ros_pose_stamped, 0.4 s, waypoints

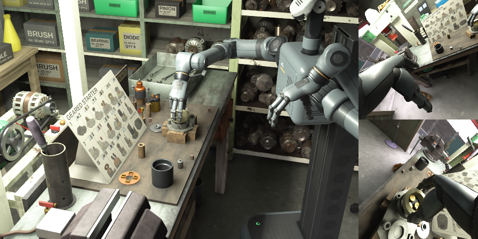R 537 -96 921, 3 0 -100, 38 93 2, 72, tips 17 3 124, 28 91 125, 6 91 124, -14 43 56. L 248 422 1176, 0 1 -100, -100 0 0, 96, tips 17 13 122, 29 -106 123, 6 -107 125, -18 -107 121. Base. Camera 677 1584 1848, -7 -87 -49, -100 8 -1
right_pose: {position: {x: 0.5369, y: -0.0957, z: 0.9207}, orientation: {x: 0.191, y: 0.981, z: 0.005, w: 0.017}}
right_gripper: {position: 0.0716}
right_thumb: {thumb_x: 0.0168, thumb_y: 0.0031, thumb_z: 0.1241}
right_index: {index_x: 0.0276, index_y: 0.0913, index_z: 0.1248}
right_middle: {middle_x: 0.0056, middle_y: 0.0910, middle_z: 0.1245}
right_ring: {ring_x: -0.0135, ring_y: 0.0426, ring_z: 0.0564}
left_pose: {position: {x: 0.2483, y: 0.4223, z: 1.1757}, orientation: {x: -0.707, y: 0.707, z: 0.004, w: 0.001}}
left_gripper: {position: 0.0960}
left_thumb: {thumb_x: 0.0169, thumb_y: 0.0127, thumb_z: 0.1220}
left_index: {index_x: 0.0291, index_y: -0.1060, index_z: 0.1235}
left_middle: {middle_x: 0.0056, middle_y: -0.1069, middle_z: 0.1246}
left_ring: {ring_x: -0.0180, ring_y: -0.1070, ring_z: 0.1210}
base: {forward: 0.0000, left: 0.0000, turn_left: 0.000}

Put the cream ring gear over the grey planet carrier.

right_pose: {position: {x: 0.5374, y: -0.0956, z: 0.9065}, orientation: {x: 0.191, y: 0.982, z: 0.006, w: 0.016}}
right_gripper: {position: 0.0571}
right_thumb: {thumb_x: 0.0179, thumb_y: 0.0223, thumb_z: 0.1237}
right_index: {index_x: 0.0267, index_y: 0.0825, index_z: 0.1251}
right_middle: {middle_x: 0.0056, middle_y: 0.0805, middle_z: 0.1235}
right_ring: {ring_x: -0.0134, ring_y: 0.0427, ring_z: 0.0563}
left_pose: {position: {x: 0.2484, y: 0.4224, z: 1.1756}, orientation: {x: -0.707, y: 0.707, z: 0.004, w: 0.001}}
